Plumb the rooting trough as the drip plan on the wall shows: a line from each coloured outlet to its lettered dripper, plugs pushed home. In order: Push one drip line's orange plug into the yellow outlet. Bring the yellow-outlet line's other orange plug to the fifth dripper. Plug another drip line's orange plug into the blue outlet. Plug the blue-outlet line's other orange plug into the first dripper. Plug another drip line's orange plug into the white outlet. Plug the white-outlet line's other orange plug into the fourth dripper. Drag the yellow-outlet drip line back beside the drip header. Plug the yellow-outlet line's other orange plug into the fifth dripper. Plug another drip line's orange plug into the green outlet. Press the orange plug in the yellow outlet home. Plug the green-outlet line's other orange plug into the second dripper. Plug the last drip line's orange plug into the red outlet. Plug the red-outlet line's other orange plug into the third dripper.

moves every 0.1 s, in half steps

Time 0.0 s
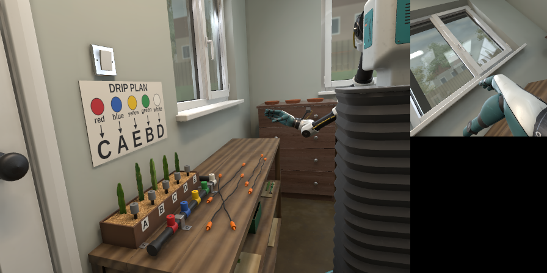C510 R595544610401492486490458590096t515488623i521606624m504606625r487607622l472604602e680519538

R498496498
Rm500498500
Ri498500500m500481499r500489501l500498501
Ri496500500m500456485r500458494l502476507
Ri495500500m502446462r502437467l506446496
Rm502460457r503451448l507440468
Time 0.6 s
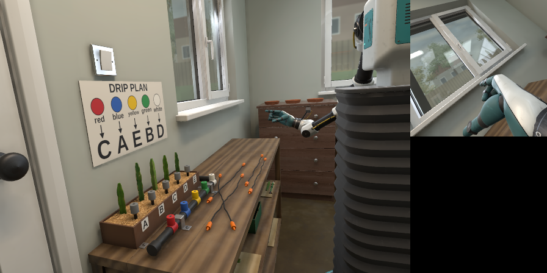C510 R595544610401492486490458590080t515488623i517606624m504560608r488561612l474575609e679520538

Ri498500500m502484470l505463455
Rl501490466
Rm500499494
Rt500501500i500499500m500500496r500501495l500501494
R488492493502500498500t500512501i500489501
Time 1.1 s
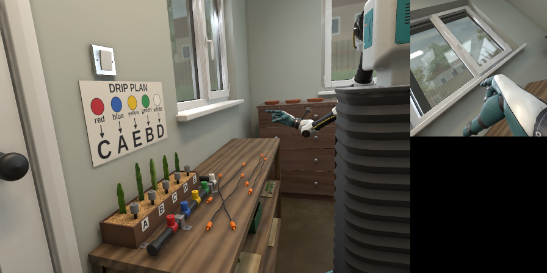C510 R594544610401492486490458590070t515489623i515604624m506544575r490540568l478539561e680520538

R470486489504498494500t500515501i500487501
R443480483507498486500t500513498i500485494r500500499
R421474476509496480500t500511493i500486487
R411470472511496476500t501512484i501487484
R413468468511494474500t501510485i501490489
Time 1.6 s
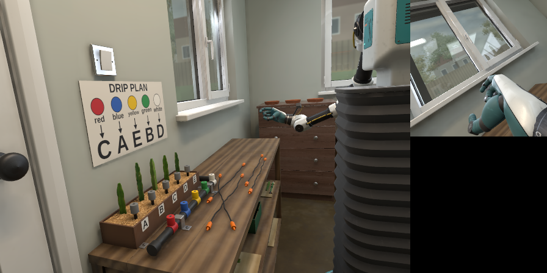C510 R581541606401504483483455588036t516511617i516580612m506544575r490540566l479539560e679519538

R420468464511494474500t500511490i501490495
R426470463509494474500t501511496i501491499
R434470461509496474500t501510499i501495500
R440470459511494472500t500502499i500497500
R446468458513494473500t500499500
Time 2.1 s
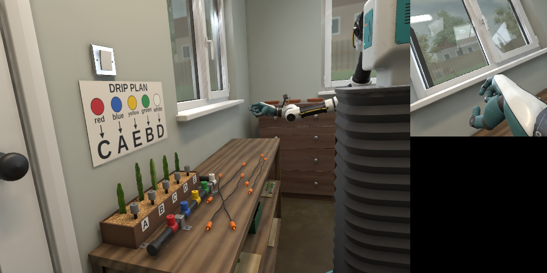C510 R562535596406528480468452582017t517524606i517568608m506544575r490540566l479539560e677519539

R454468458513494473500
R460466454513494473500t500503500i500499500
R466466452513494473500t500505499i501494498m500500499r500500499l500500499
R472466453513494473500t500502500i500499500m500500499r499500500l501500500
R478466453515492475500t501506498i501494498m500500498r500500499l500501499
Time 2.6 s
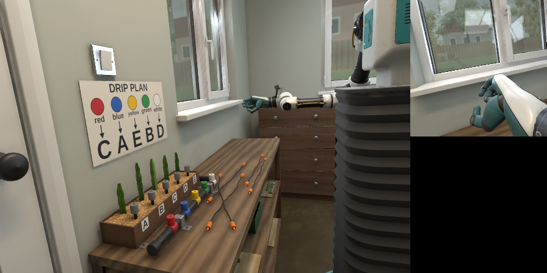C510 R553528586416551480453453575012t517527606i518565607m506544574r490540566l479539559e676519540

R484466453515492475500t500500501i499502501m500500501r500500501l500500501
R490466454517494473500m500500501
R496468454517494473500t500497501
R500468454517494473500
R504472460515494477500i500501500
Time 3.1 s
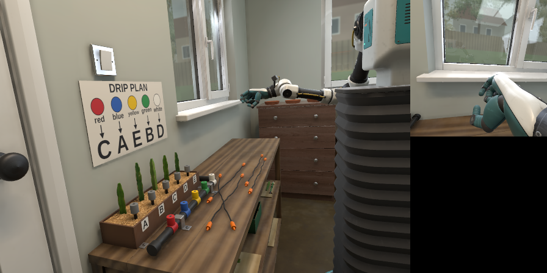C510 R552522576430570484440455566013t517527606i517567608m506544574r490540567l478539560e675518542

R505476470511496482500l500500499
R505486480506498490500
R502492490
hold
hold
Rl501500500
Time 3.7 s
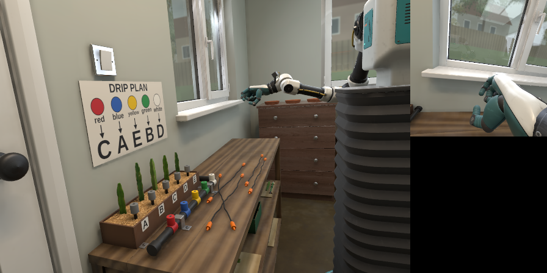C510 R553520573435575486436456563014t517527606i517567608m506544574r490540567l479539559e675518542

hold
R498496498
R496494496
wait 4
R500502496
R500512496e502510506
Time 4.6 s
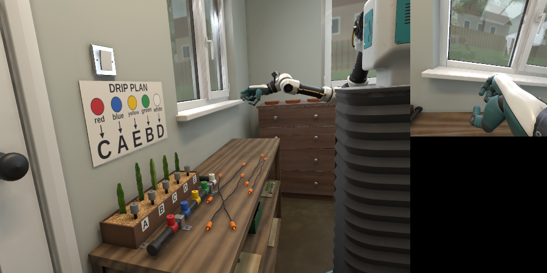C510 R553520573435575486436456563014t517527606i517567608m506544574r490540567l479539559e674518542

R500526498500500498500e502522506
R498538498e502536510
R498542498e504540510
R498552498e504546506
R500556498e504548502
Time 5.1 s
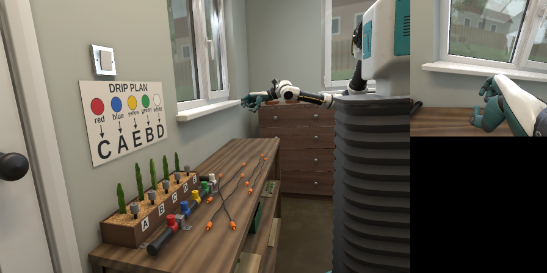C510 R553530573436575486436457563014t517527606i517567608m506544574r490540567l479539559e674527542

R500552498e504544504
R500544498e506540508
R498542498e504538510
R498542498e504540510
R498542496e504540510
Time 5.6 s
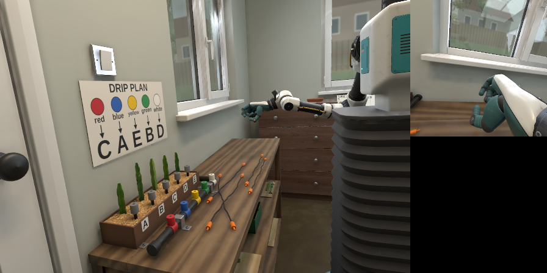C510 R553542573436575486436457563014t517527606i517567608m506544574r490540567l479539559e675538542

R500544496e505540512
R500548498e505540512
R500546498e505538514
R500544498e505538514
R500546498e505538514
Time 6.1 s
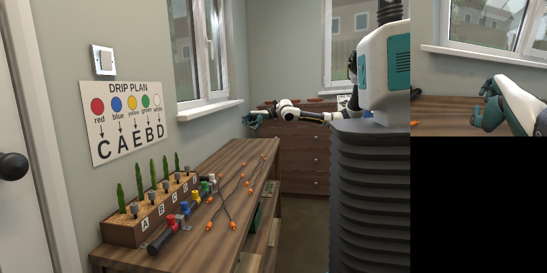C510 R553554573436575486436457563014t517527606i517567608m506544574r490540567l479539559e676549544

R500548498e505538514
R498546498e505536514
R500548498e505536514
R500546498e507534516
R500546498e507532518
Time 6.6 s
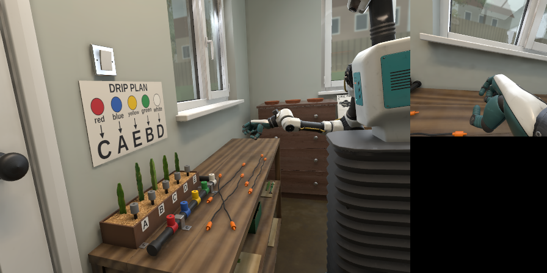C510 R553567573436575486436457563014t517527606i517567608m506544574r490540567l479539559e677558547

R500544498e505532518
R500542496e507528520
R500540496e507524524
R500540498e507520528
R500536498e508510534
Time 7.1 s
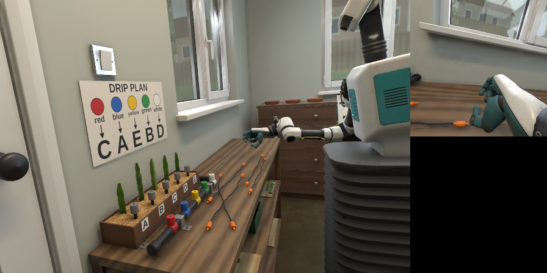C510 R553577573436575486436457563014t517527606i517567608m506544574r490540567l479539559e679565552

R500524498e508498536
R500512496e505492528
R500500498
hold
hold
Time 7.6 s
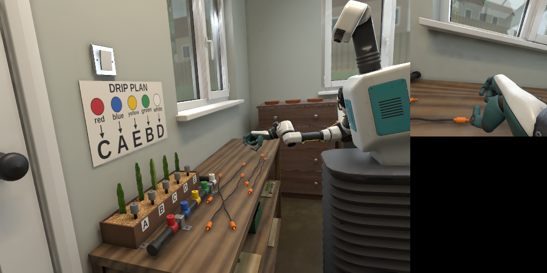C510 R553581573435575486436457563014t517527606i517567608m506544574r490540567l479539559e680564558

hold
R500500498
hold
B500502500
B500508499
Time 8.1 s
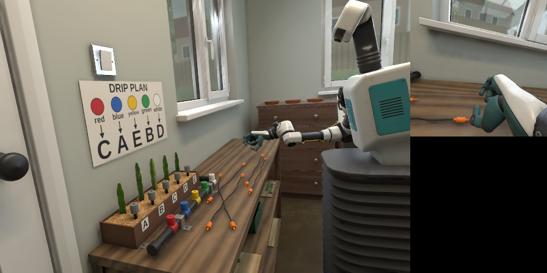C510 R553581573435575486436457563014t517527606i517567608m506544574r490540567l479539559e680565557

B500517497
B500526495
B499534494
B499541492
B499549491
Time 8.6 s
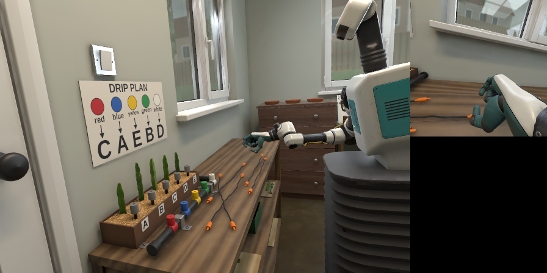C510 R551581561435575487437457564014t517527606i517567608m506544574r490540567l479539559e677565543

B500555490
B500560489
B500565488
B499569488
B499572488
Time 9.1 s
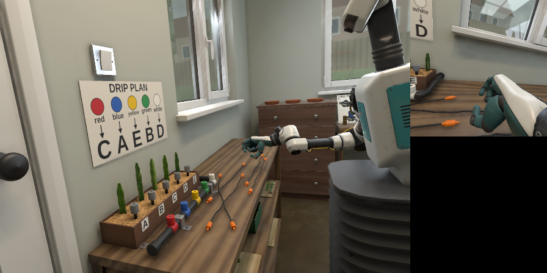C510 R546581538435575489439457567014t517527606i517567608m506544574r490540567l479539559e671565512

B500574487
B500574487
B500573487
B499573487
B499570487
